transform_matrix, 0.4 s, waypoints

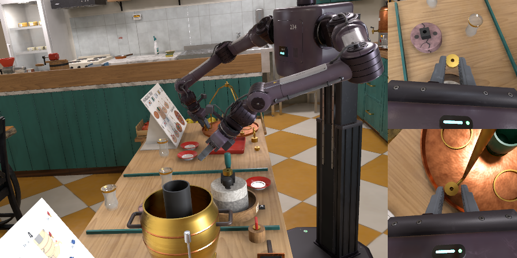R 269 -613 36, -46 -18 -87, -37 93 0, 31. L 593 153 192, 49 -51 -71, -72 -70 0, 22. Base. Camera 1010 1233 651, -33 -90 -30, -92 37 -10
right matrix: -0.805 -0.372 -0.462 0.269 -0.323 0.928 -0.184 -0.613 0.498 0.001 -0.867 0.036; gripper: 0.031
left matrix: 0.498 -0.715 0.491 0.593 -0.506 -0.699 -0.506 0.153 0.705 0.003 -0.710 0.192; gripper: 0.022
base: 0.000 0.000 0.000

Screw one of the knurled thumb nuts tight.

right matrix: -0.488 -0.826 -0.281 0.266 -0.715 0.563 -0.415 -0.611 0.501 -0.002 -0.866 0.037
left matrix: 0.497 -0.715 0.491 0.592 -0.506 -0.699 -0.506 0.153 0.705 0.003 -0.709 0.192; gripper: 0.013
